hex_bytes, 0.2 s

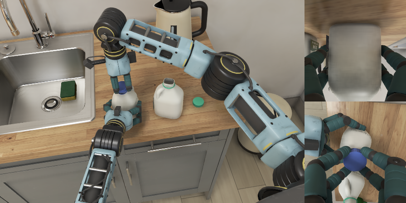R -119 624 563, 0 100 1, -22 0 97, 14, tips 20 -14 130, 19 16 130, -19 14 130, -19 -14 130. L -120 726 553, 9 47 88, -100 0 10, 75, tips 19 45 132, 19 -46 132, -19 -46 133, -19 46 132. Camera 782, -3 78 62, 100 4 0

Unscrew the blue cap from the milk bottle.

8038047EF80F7EF3A7FFF80080080080D7FF7F380D7F97F780D8007F6800800800800800800757800800800800800800800800800800800800
